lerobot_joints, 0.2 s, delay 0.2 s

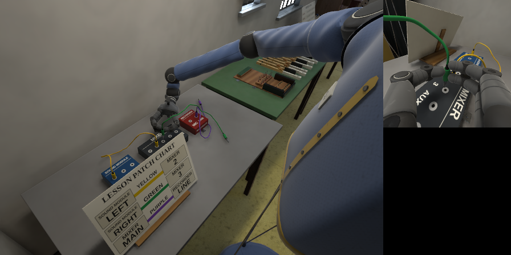R joints 54 48 -82 67 -64 65 88, 690 -254 903, -26 95 -19, 96 26 0, 6, tips 0 -16 159, 15 11 160, -15 13 161. Torso joints 881. Base. Camera 272 409 1665, 27 -67 -69, -91 -40 4
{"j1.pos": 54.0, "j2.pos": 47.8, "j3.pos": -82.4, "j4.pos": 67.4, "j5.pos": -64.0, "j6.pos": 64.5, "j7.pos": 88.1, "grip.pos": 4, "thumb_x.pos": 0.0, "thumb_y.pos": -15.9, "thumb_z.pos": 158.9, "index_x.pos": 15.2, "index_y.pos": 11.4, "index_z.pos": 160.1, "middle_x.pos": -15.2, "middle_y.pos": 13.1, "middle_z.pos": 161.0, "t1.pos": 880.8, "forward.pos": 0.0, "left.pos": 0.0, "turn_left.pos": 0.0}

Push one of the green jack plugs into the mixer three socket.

{"j1.pos": 53.6, "j2.pos": 46.7, "j3.pos": -83.6, "j4.pos": 65.6, "j5.pos": -62.8, "j6.pos": 65.6, "j7.pos": 85.3, "grip.pos": 0, "thumb_x.pos": 0.0, "thumb_y.pos": -0.9, "thumb_z.pos": 149.9, "index_x.pos": 15.2, "index_y.pos": 0.3, "index_z.pos": 154.0, "middle_x.pos": -15.2, "middle_y.pos": 0.1, "middle_z.pos": 154.0, "t1.pos": 880.8, "forward.pos": 0.0, "left.pos": 0.0, "turn_left.pos": 0.0}
